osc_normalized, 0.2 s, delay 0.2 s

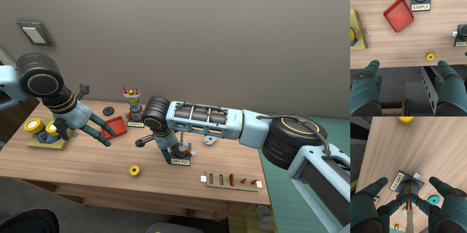R 396 81 934, 6 -9 -99, 83 56 0, 81, tips 18 -49 131, 19 49 131, -19 8 128, -19 -7 128. L 340 311 1059, 0 0 -100, 0 -100 0, 112, tips 19 66 131, 19 -66 131, -19 -66 131, -19 66 131. Base. Camera 126 14 1482, 60 9 -79, 15 -99 0

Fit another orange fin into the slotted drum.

[0.003, -0.001, -0.001, 0.000, 0.000, 0.000, -0.45, 0.000, 0.000, 0.000, 0.000, 0.000, 0.000, 0.000, 0.000, 0.000, 0.000, 0.000, 0.000, 0.000, 0.000, 0.000, 0.000, 0.000, 0.000, -1.00, 0.000, 0.000, 0.000, 0.000, 0.000, 0.000, 0.000, 0.000, 0.000, 0.000, 0.000, 0.000, 0.000, 0.000, 0.000]
